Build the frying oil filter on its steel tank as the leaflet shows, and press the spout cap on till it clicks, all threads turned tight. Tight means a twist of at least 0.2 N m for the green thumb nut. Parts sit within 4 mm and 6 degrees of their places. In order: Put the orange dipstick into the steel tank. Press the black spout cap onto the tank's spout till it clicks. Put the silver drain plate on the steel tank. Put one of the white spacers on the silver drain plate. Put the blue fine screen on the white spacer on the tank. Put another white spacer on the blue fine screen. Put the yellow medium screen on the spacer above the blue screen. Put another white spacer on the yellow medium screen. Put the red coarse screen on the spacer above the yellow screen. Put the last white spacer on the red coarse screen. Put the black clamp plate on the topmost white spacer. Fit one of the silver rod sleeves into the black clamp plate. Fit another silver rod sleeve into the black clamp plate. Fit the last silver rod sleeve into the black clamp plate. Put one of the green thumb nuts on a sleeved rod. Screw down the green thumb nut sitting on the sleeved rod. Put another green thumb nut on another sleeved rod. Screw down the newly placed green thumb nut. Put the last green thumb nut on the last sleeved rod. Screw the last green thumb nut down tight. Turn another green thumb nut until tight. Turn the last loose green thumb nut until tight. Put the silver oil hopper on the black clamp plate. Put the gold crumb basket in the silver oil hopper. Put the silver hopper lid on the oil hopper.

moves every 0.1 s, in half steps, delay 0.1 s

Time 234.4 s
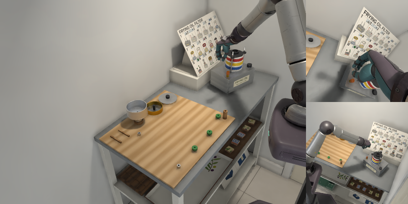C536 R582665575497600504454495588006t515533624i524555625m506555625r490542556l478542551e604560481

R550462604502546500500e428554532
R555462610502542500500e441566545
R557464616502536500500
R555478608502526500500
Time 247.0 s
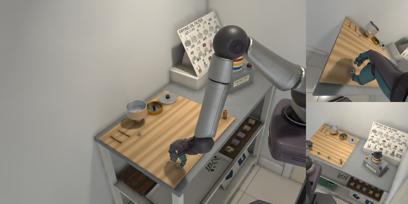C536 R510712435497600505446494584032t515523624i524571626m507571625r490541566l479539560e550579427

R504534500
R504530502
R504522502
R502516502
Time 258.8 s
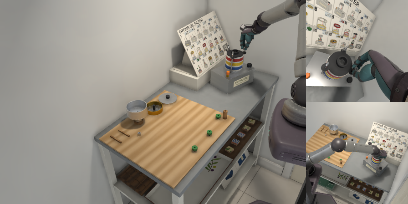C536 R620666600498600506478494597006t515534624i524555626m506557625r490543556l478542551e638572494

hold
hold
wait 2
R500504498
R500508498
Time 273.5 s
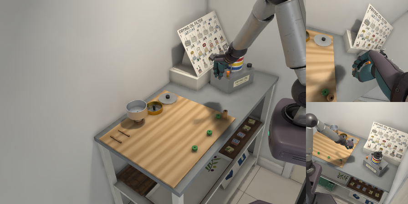C536 R572670538498600506476494597006t515534624i524555625m506556625r490542556l478542551e598550459

R552470578500486502500
R551470582500486502500
R555466592500484502500
R560462604500482502500
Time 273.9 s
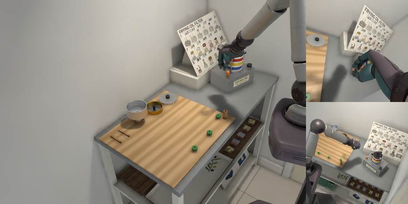C536 R580665552497600505467495594006t515534624i524555625m506556625r490542556l478542551e617551470

R565460613500482502500
R567460615500482502500
R567464615500486502500e589556555
R565472609502490502500e566558555
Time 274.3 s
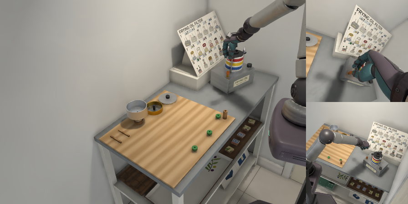C536 R591659571497600504457495590006t515534624i524555625m506556625r490542556l478542551e637559480

R553490590502494502500e544554551
R539504567
R523510536
R509504515
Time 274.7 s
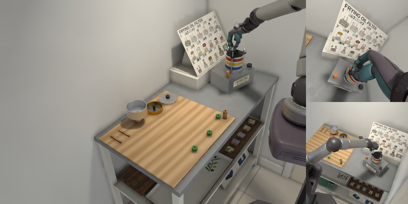C536 R600657587496600504454494589006t515534624i524555625m506556625r490542556l478542551e643567488

hold
R500498498
hold
hold
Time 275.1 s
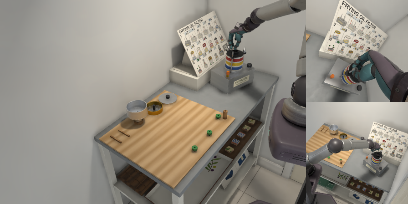C536 R601658588496600505454494589006t515534624i524555625m506556625r490542556l478542551e643567488

Rt502511497i498494498r500501500
hold
R498498494
hold
hold
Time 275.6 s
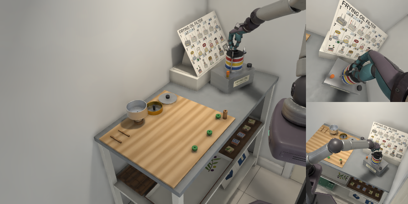C536 R600658588496600505454494589006t516534624i524555625m506556625r490543556l478542551e643567488

hold
hold
R500498498500498500500
hold
hold
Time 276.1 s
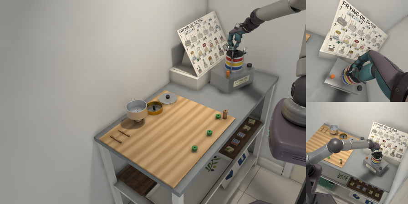C536 R600658588496600505453494588006t516534624i524555625m506556625r490543556l478542551e643567488

R500498496
hold
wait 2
Rt500511496
hold
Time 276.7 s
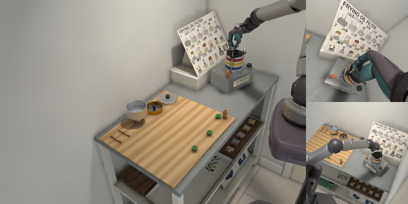C536 R600658588496600505453494588006t516534624i524555625m506556625r490543556l478542551e643567488

hold
R502500498502500498500
R502502498504500496500
R502508498
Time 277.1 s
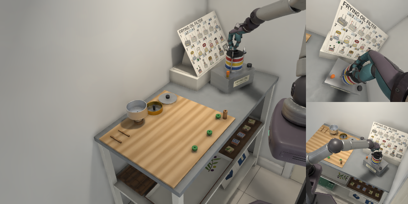C536 R600658588496600505453494588006t515534624i524555625m506556625r490543556l478542551e643567488

R502512496
R502516496
R502516496
R500512498
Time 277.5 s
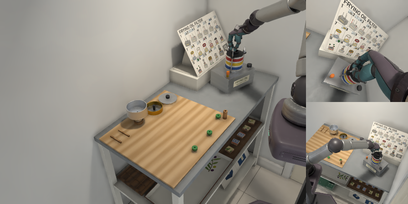C536 R600660588498600506453493588006t515534624i524555625m506556625r490543556l478542551e642567488

R500508498
R500504498
hold
hold
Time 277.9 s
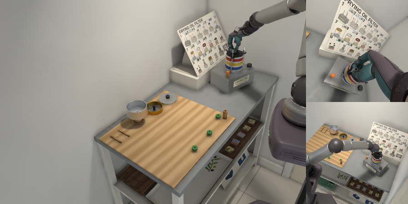C536 R600662588498600506453493588006t515534624i524555625m506556625r490543556l478542551e643568489

hold
R500510496
R500522496
R500526496
R500522498
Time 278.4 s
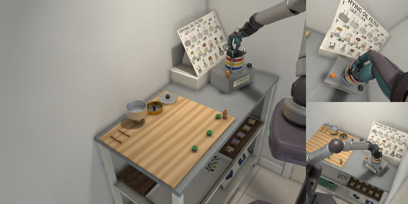C536 R600664588497600506453493588006t515534624i524555625m506556625r490543556l478542551e643569490

R500512498
hold
hold
hold
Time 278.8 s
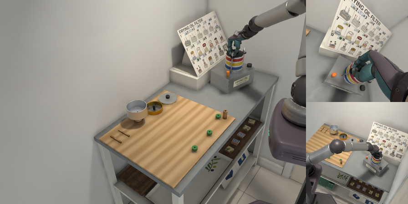C536 R600667588498600506453493588006t515534624i524555625m506556625r490543556l478542551e643570491

R500504496
R500510498
R500512498
R500512498
hold
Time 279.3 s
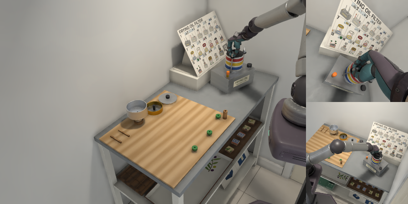C536 R600668588498600506453494588006t515534624i524555625m506556625r490543556l478542551e643571492

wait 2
Rt501505499i499497499m500497499
Rt500499500i500499500m500499500
Rt500498500i500502500m500502500
Rt500496500i500504500m500504500
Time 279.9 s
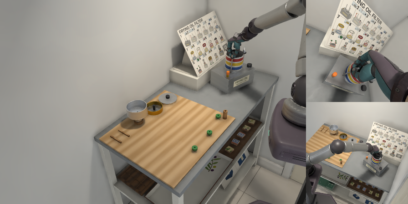C536 R600669588498600506453493588009t515532624i524556626m506557625r490543556l478542551e643571492

Rt500492500i500513500m500511500r500499502l500499501
Ri500512500m500510500r500498504l501497503
Rt500497500i500507500m500506500r500499503l501498505
Rr500499506
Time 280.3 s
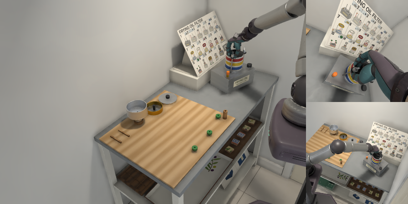C536 R600669588498600506453494588027t515525624i524568626m506568625r490541560l479539554e643571492

Rl500500502
Rr500499505l500500502
Rr500500502
Rr500500502l500500502
hold
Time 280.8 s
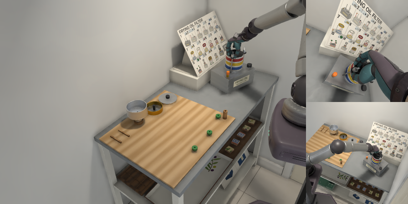C536 R600669588498600506453493588027t515526624i524568626m506568625r490540566l478539558e643571492

Rl501500502
R502494498
R502468498
R498440494t500495500i500505500m500505500
R482424475
R462432453500498500500
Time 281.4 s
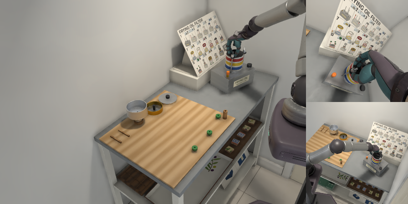C536 R600663587497600506453493588032t515523624i524570626m506570625r490540566l479539559e642567489

R442470428498496500500
R431512415498492500500
R427544407498490498500
R426556405498490498500
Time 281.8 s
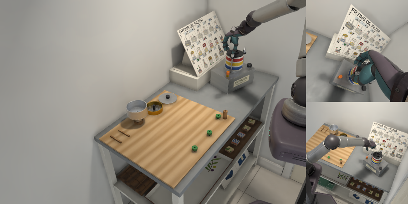C536 R592658578497600506451494587036t515521624i524573626m506573625r490540566l479539559e638561483

R430558401498490498500
R438560398496490498500
R446560394496488498500
R453562391496488498500
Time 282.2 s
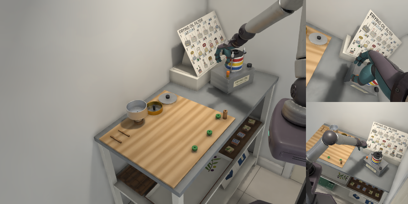C536 R579669561498600504446495584036t515521624i524573626m506573625r490540566l479539559e630559481

R461562389498488500500
R469562386498490500500
R477560383498490498500
R485562383498490498500
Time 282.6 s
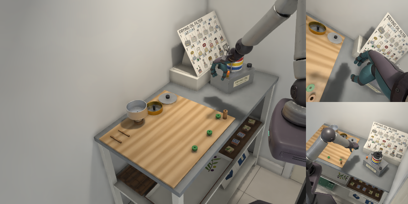C536 R571681540498600502440497580036t515521624i524573626m506573625r490540566l479539559e622557480

R487566385498488498500
R490576392496488498500
R493590410498490498500
R495602430498492498500
